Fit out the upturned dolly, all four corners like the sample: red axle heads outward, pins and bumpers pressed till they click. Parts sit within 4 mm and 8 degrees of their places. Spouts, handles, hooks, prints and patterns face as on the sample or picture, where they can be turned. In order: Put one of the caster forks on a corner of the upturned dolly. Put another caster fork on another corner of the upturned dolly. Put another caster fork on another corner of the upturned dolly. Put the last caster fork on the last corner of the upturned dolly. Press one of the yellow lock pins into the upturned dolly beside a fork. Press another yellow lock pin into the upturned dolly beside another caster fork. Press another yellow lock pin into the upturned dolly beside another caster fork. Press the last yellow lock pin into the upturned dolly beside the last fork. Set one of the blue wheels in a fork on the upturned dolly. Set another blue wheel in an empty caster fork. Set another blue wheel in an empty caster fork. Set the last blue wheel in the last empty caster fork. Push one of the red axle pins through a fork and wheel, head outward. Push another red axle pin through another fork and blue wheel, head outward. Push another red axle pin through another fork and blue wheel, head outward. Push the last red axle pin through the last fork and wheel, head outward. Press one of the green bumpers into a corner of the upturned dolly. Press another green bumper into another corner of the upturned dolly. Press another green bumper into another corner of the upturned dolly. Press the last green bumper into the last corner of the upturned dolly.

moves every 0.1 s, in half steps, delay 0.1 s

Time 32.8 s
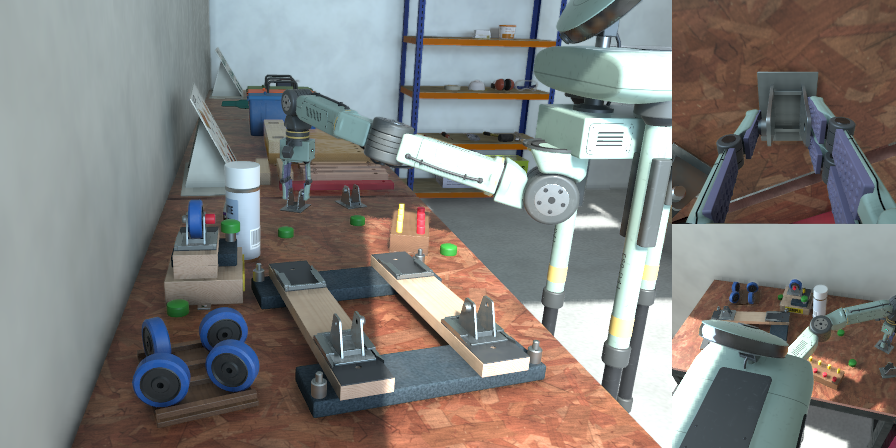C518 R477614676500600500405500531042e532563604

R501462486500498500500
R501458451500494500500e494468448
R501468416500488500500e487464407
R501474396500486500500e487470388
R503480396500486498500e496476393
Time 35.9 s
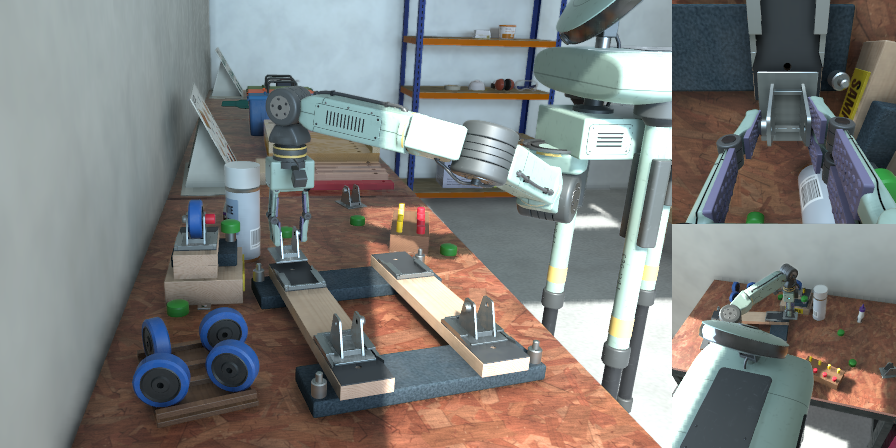C518 R480599546500600500405500470042e563550511

R506516477
R511516461
R515506452e527502479
R517500450e529498480
R516500446e529502480
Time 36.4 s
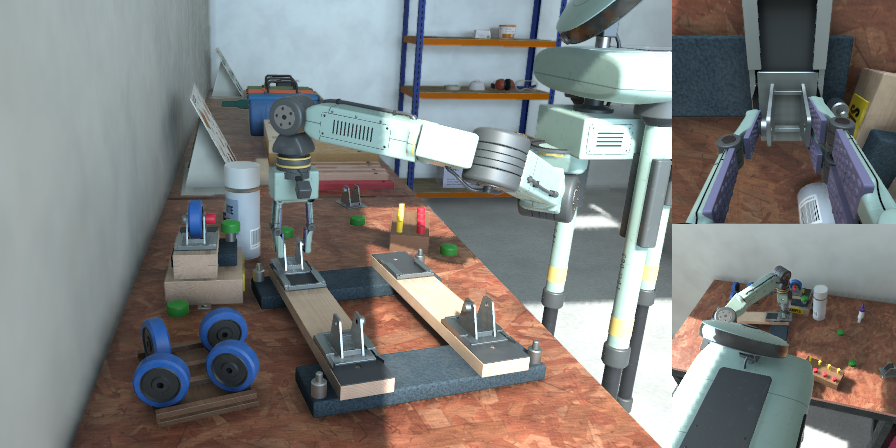C518 R483601536500600500405500470042e567552507

R517500448e525502483
R515498452e524502485
R511500463e518502488
R507500474
R504500487
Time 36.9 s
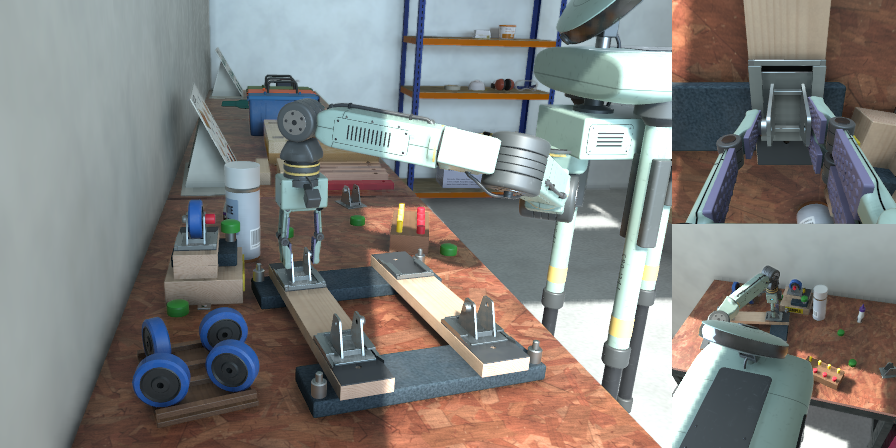C518 R487602524500600500405500470042e574552503

hold
hold
R500500500500500500510
hold
hold
hold
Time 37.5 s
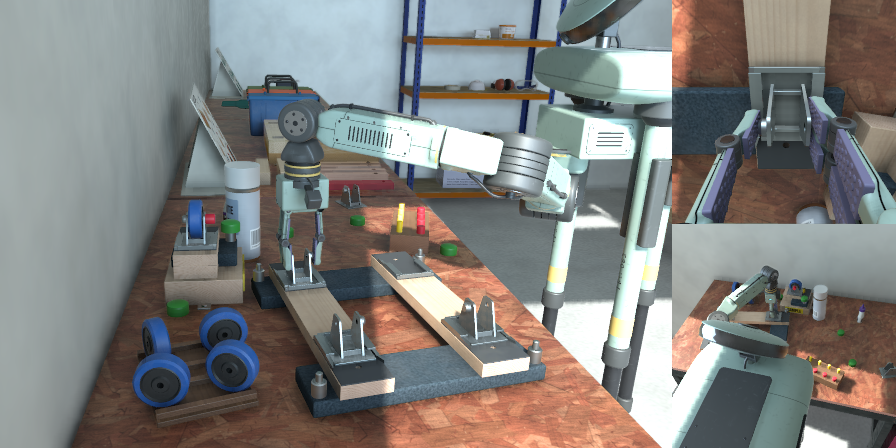C518 R487602523500600500405500470050e574552502

hold
hold
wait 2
R500478500
R501456504500500500507
R506448531500498500500e497470515
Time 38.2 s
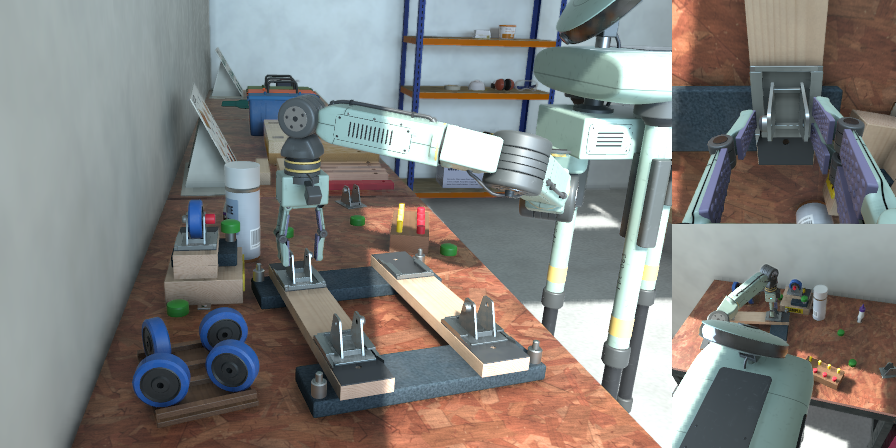C518 R487597523500600500405500470053e574551503

R509454561e495466519
R515470589500498500500e490472520
R517490601500496500500e480498514
R518498605e472512511
R518502607500496498500e469504518
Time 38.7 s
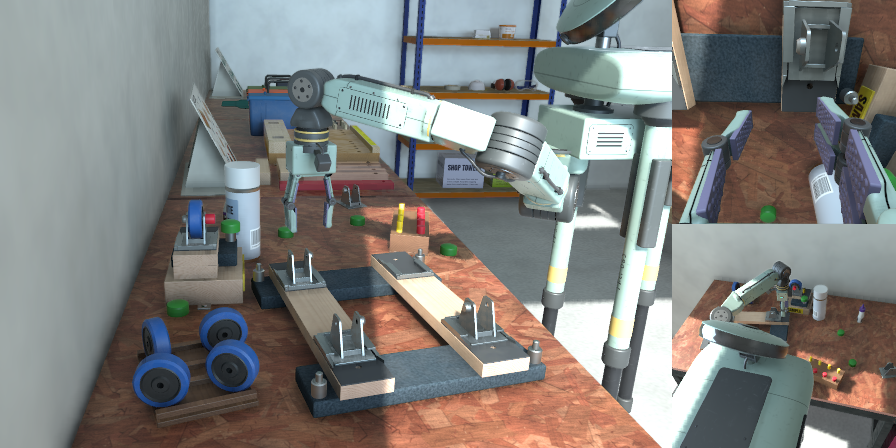C518 R491590544499600500405499467059e572546507

R516504605e470492524
R516504607502498500500e469490528
R518504607502498500500e460506528
R518504607502496500500e453516531
R516506605
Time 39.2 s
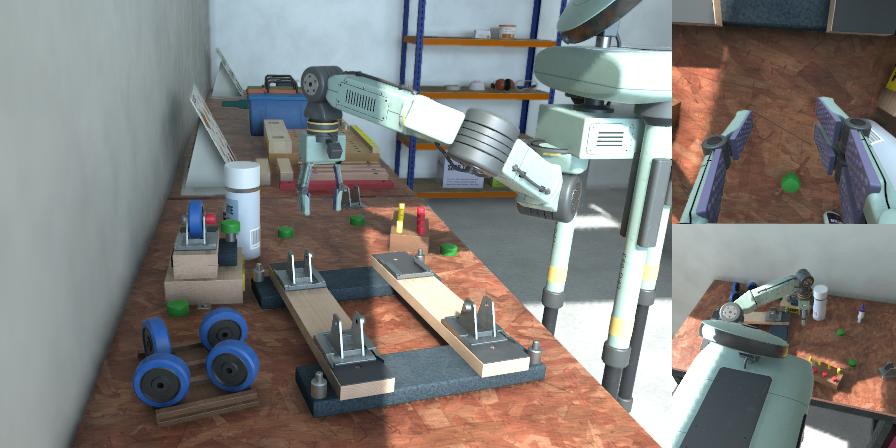C518 R496591577500600499407500464059e560547515

R516504607502498500500
R518504607500496500500
R518506607e449512554
R518506605502498500500
R516506607502496500500
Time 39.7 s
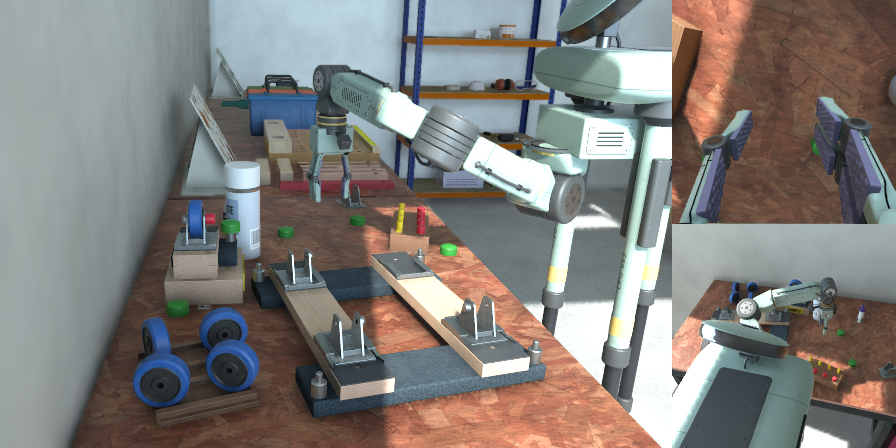C518 R500592604500600499408500462059e549547527

R516506605
R518506607500498502500e467490575
R518508605500496502500e472488579
R518506607502496500500e465510584
R516508605e463526586
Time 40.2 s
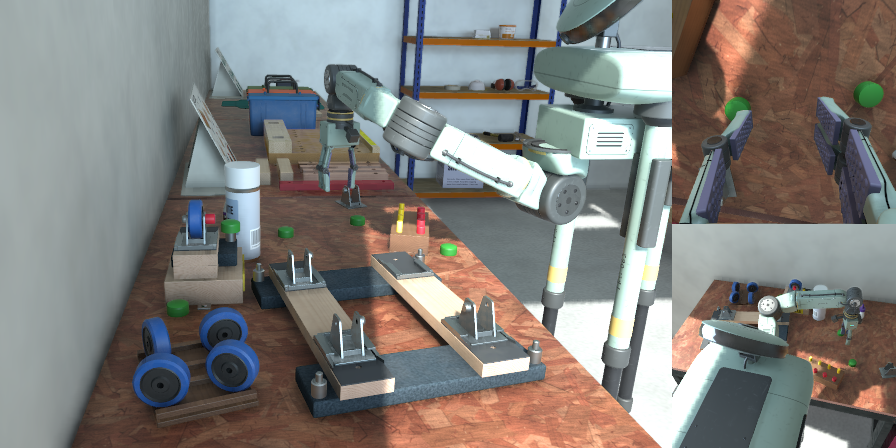C518 R505594633500600499409499459059e538546548

R516510605502498500500
R518508607500496502500
R518508607500496502500
R518510608e498502596
R518512605502498500500e504502595
